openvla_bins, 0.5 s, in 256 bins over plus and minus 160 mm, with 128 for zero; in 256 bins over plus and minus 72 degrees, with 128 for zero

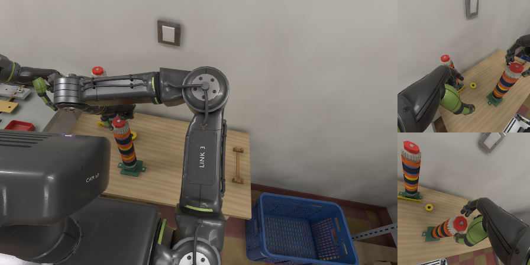R -258 -39 665, -13 60 79, 55 -62 56, 53, tips 15 13 124, 24 81 126, 6 81 125, -10 40 62, -22 40 56. L -444 -111 683, 33 73 60, -45 68 -58, 48, tips 15 -4 125, 15 -90 126, 6 -43 74, -10 -41 66, -22 -39 59. Base. Camera 868, 13 -60 -79

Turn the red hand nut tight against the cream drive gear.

127 128 128 140 70 52 141 128 128 128 128 128 128 128 128 128 128 128 130 128 127 130 128 128 128 128 128 128 126 128 128 128 128 128 128 128 128 128 128 128 128 128 128 128 128 128 128
